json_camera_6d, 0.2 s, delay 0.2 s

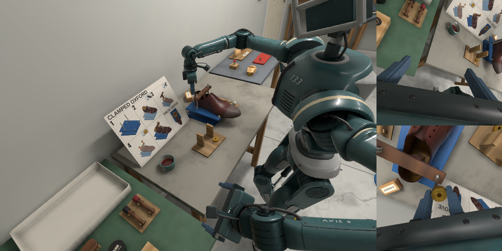R 24 -193 1101, 9 74 66, 8 66 -75, 28. L 77 229 572, -37 14 92, 44 -84 30, 110. Base. Camera 1634, -9 -74 -66
{"right": {"position": [0.024, -0.193, 1.101], "rotation": [0.993, -0.117, -0.002, 0.076, 0.658, -0.749], "gripper": 0.028}, "left": {"position": [0.077, 0.229, 0.572], "rotation": [-0.817, -0.521, -0.248, 0.445, -0.842, 0.305], "gripper": 0.110}, "base": [0.000, 0.000, 0.000]}

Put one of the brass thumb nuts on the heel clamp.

{"right": {"position": [0.030, -0.192, 1.102], "rotation": [0.989, -0.142, 0.027, 0.114, 0.653, -0.749], "gripper": 0.000}, "left": {"position": [0.077, 0.229, 0.572], "rotation": [-0.817, -0.521, -0.248, 0.445, -0.842, 0.305], "gripper": 0.110}, "base": [0.000, 0.000, 0.000]}
